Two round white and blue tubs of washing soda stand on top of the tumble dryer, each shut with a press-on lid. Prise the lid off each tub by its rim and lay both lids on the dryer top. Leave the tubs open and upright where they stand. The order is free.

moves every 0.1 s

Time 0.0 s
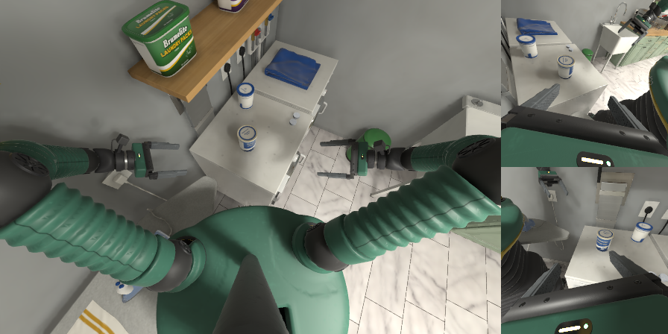C566 R572647324418551526516478596110e591552272 L439644322576558531540497408110e427548264

R500499499 L500499499
B499498502
B496491506
B491483511
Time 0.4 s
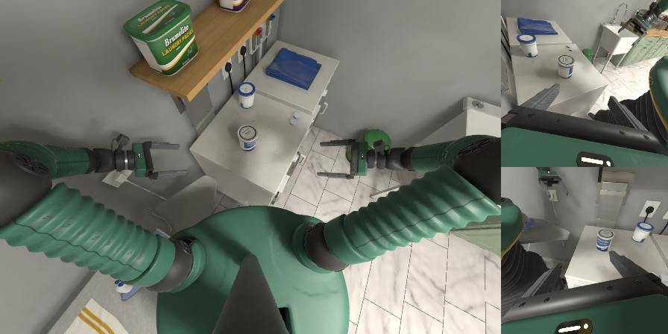C566 R573647324418552525516478596110e592552271 L440644322576557531540497408110e429548264

B487474517
B483466522
B480459527
B477453531
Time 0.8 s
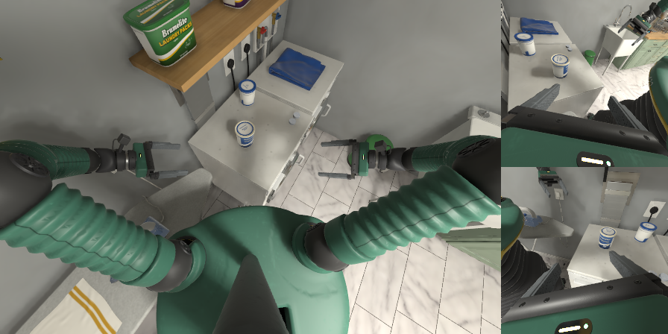C566 R573647324418552526516478596110e591553272 L441644322576557531540497408110e428548266

B475448535
B474445538
R500498499 B473442539
B471440540
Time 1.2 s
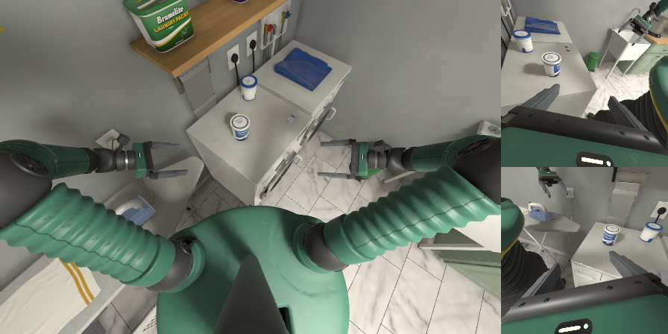C566 R572647324418552526516478596110e592552272 L440644322576557531540497408110e428548264

B471439541
B472440540
B473442539
B474445537
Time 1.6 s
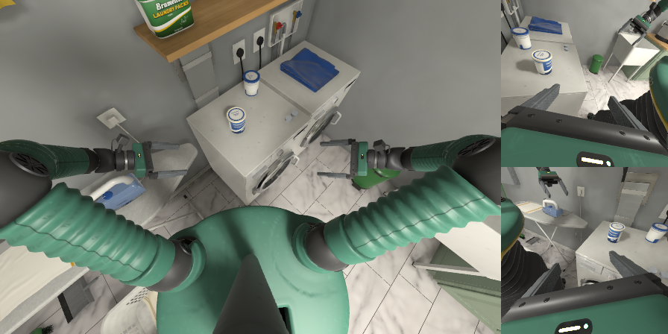C566 R571647325418551526516478596110e588552272 L439644322575558531540497408110e424548267

L499499500 B476450534
B478456530
B481462525
R496498499 B485469520
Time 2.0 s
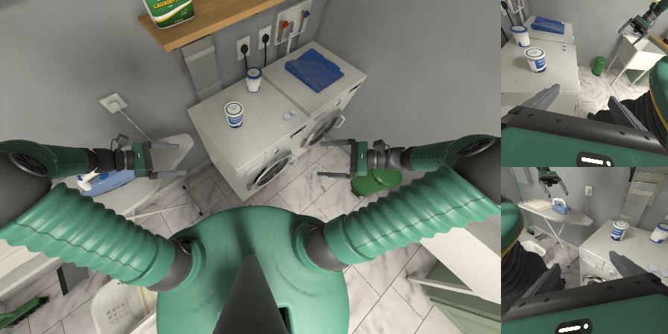C566 R571647325418551526517478596110e589552272 L438643322575558531540498408110e425548264

B489477515
B493486510
B497494505
B501496502
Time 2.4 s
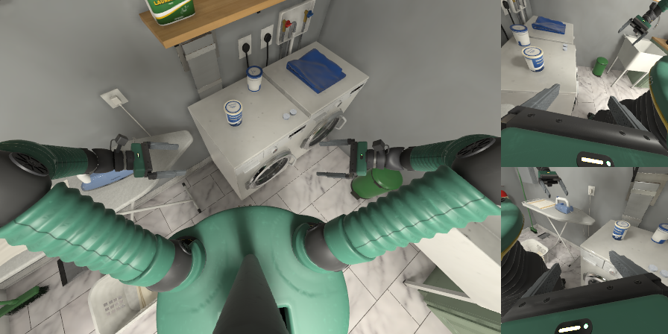C566 R570647324418551526517478596110e587552272 L437643322575558531540498408110e424549264

B504492504
B506485508
B509478511
B512471514
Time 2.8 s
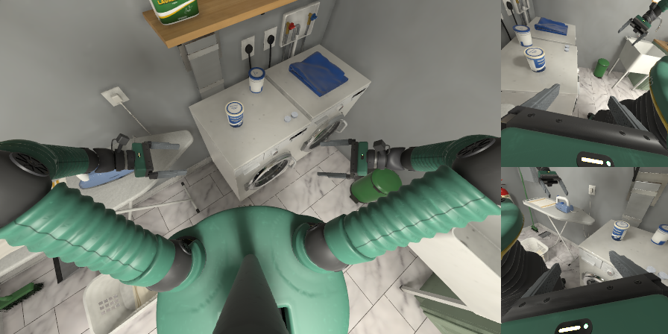C566 R573646325419552526516478596110e594552272 L440644323576557531540497408110e430548264

B514466517
B516461520
B518456523
B521452526
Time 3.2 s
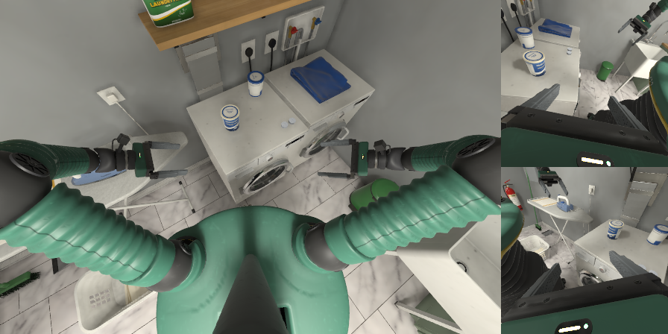C566 R573647325418552526516478596110e590553270 L440644322576557531540497408110e426548263

B523448528
B524445529
B526441531
B527439532
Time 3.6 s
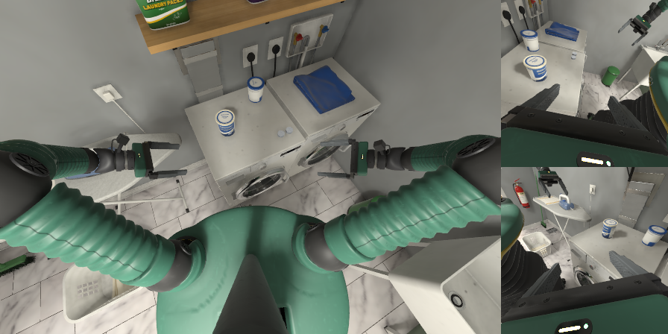C566 R572647325418552526516478596110e589552269 L439644322576557531540497408110e425548263

B528437533
B528436534
B528435534
B528435534
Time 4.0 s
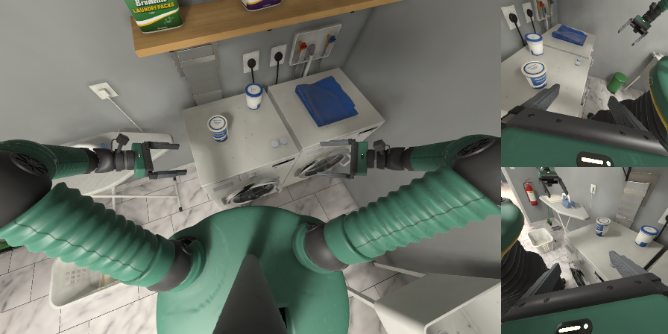C566 R572647324418552525516478596110e588552269 L439644322576558531540497408110e424548263

B528436534
B527438533
B526440532
B525443530
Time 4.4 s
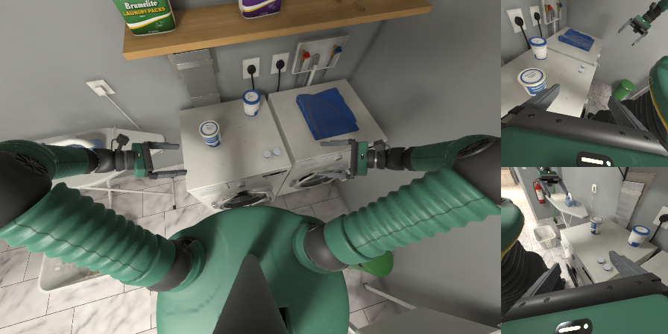C566 R571647324418551525516479596110e587552269 L439644322575558531540497408110e424548263

B524446528
B522450526
B520454524
B517459522
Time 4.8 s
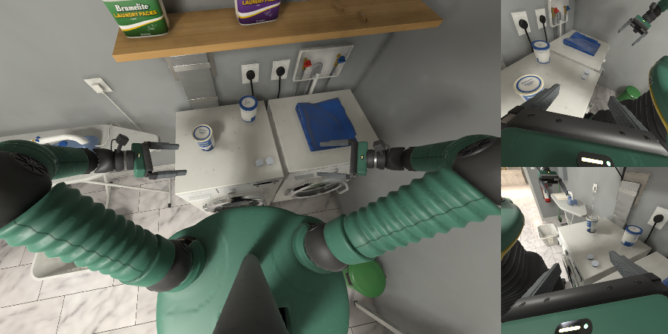C566 R571647324418551525516479596110e587552269 L438644322575558531540497408110e424548263

B515464519
B513470516
B510476513
B507482509
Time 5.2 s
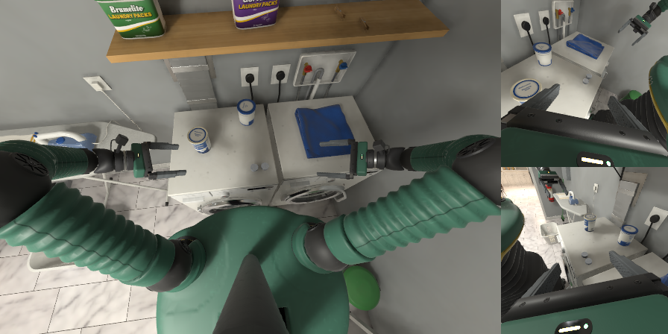C566 R571647324418551525516479596110e588552270 L438644322575558531540497408110e424548263

B505488506
hold
hold
hold
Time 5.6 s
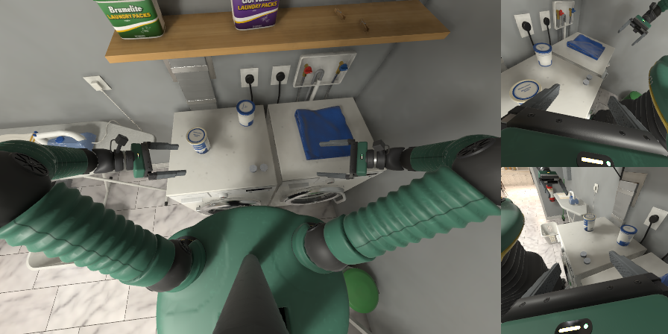C566 R571647324418551525516478596110e589552271 L438644322575558531540497408110e425548263

hold
hold
hold
hold
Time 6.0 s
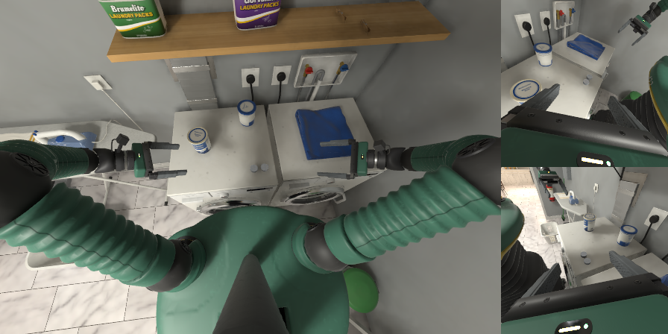C566 R572647324418551526516478596110e591552272 L439644322576558531540497408110e427548264

hold
hold
hold
R499500499 L499500499
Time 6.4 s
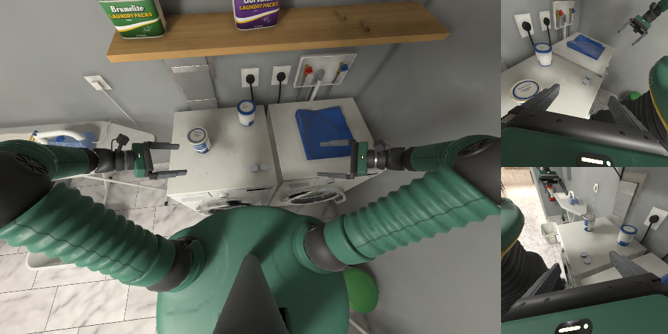C566 R572647324418551526516478596110e591552272 L439644322576558531540497408110e427548264

R500504499e500506500 L500504499e500506500
R500511499e500513500 L500511499e500513500
R500517499e500519500 L500518499e500519500
R499522499e502522501 L500523499e498522502
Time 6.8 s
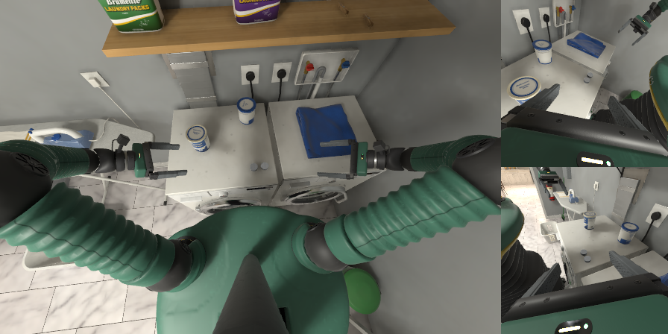C566 R572647324418551526516478596110e591551272 L439644322576558531540497408110e427547264

R499524499e503523502 L499524499e498523503
R500522499e501522502 L499521499e499521501
R500520499e500521501 L500519499e500521500
R500518499e500521500 L500519498e500521500
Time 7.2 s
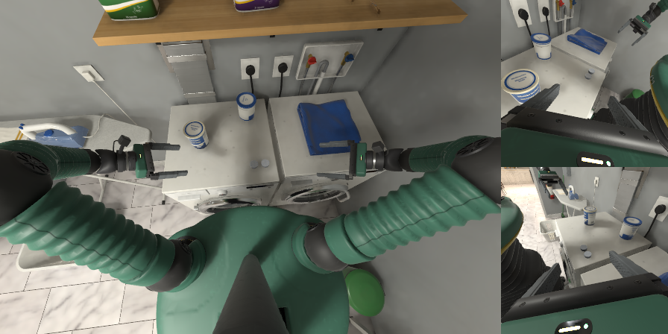C566 R572649324418551526516478596110e592552272 L439645322576558531540497408110e426548264

R500520498e500521500 L500520498e500521501
R500519498e500521500 L499520499e500521500
R499519499e500521500 L499519499e500521500
R499518499e499520500 L499518499e500520500
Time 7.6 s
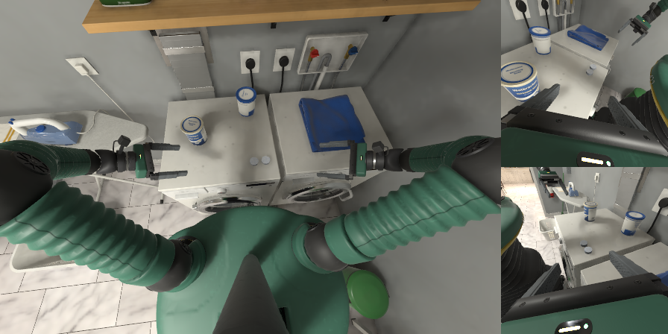C566 R572649324418551526516478596110e592552272 L439645322576558531540497408110e426548264

R499518499e500520500 L500518499e500520500
R500517499e499520500 L500517499e501520500
R500513499e497518498 L500513499e503519497
R500506499e497511498 L500506499e503511497
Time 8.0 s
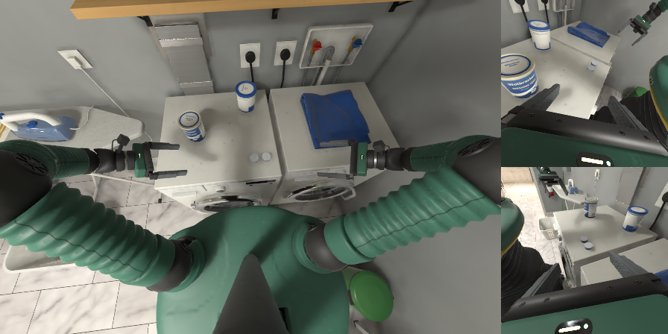C566 R572647324418551526516478596110e591552272 L439644322576558531540497408110e427548264

hold
hold
hold
hold
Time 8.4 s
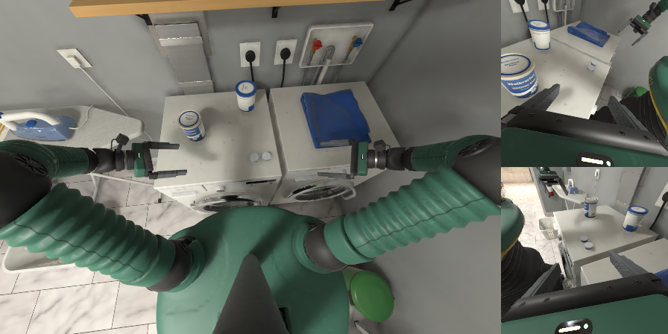C566 R572647324418551526516478596110e591552272 L439644322575558531540497408110e427548264

R496500506503500500500 L505500505500498500500
R492500514506499500489 L513501512500496500500
R486501525511498499500 L523501522500494500500
R481502535515498499481 L531502531501491500500
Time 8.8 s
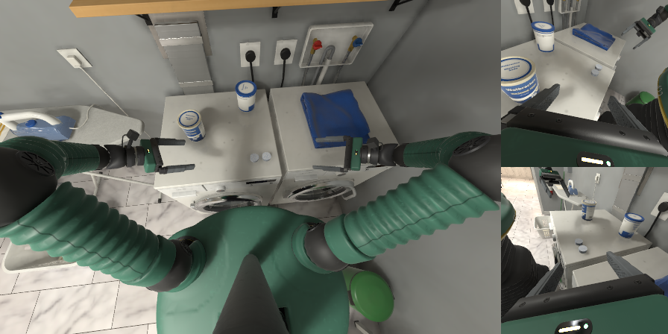C566 R567647333418549530514467593092e591553274 L446644330573557536546497411110e430547264

R478503541518498499500 L536502536501490501500
R477503544519498498491 L538502538501489501500
R476503544520498498500 L538502538501488500500
R476502544520499499491 L537503539501488500500
